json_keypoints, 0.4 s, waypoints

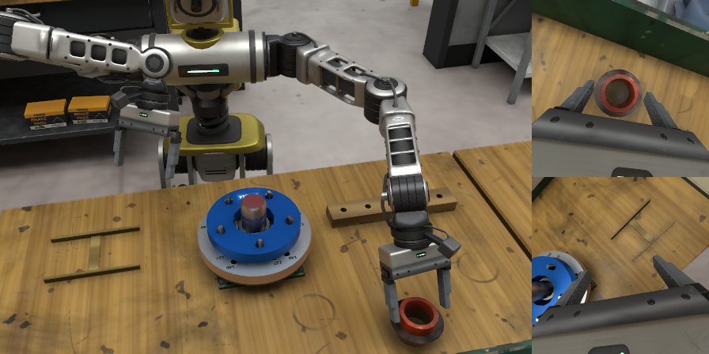R 387 -115 171, 47 -20 -86, -41 -91 -1, 110. L 685 388 66, 48 12 -87, 24 -97 0, 88. Camera 1223 98 841, -76 3 -65, 5 100 -1
{"right": {"points": [331.1, -91.3, 274.5, 413.8, -56.0, 171.8, 360.2, -174.2, 170.1]}, "left": {"points": [626.9, 373.4, 169.9, 697.9, 335.3, 65.8, 672.1, 440.3, 65.9]}}

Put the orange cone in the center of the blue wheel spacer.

{"right": {"points": [331.2, -91.0, 274.4, 413.9, -55.6, 171.8, 360.2, -174.0, 170.1]}, "left": {"points": [627.5, 373.3, 154.3, 698.6, 335.3, 50.3, 672.9, 440.2, 50.4]}}
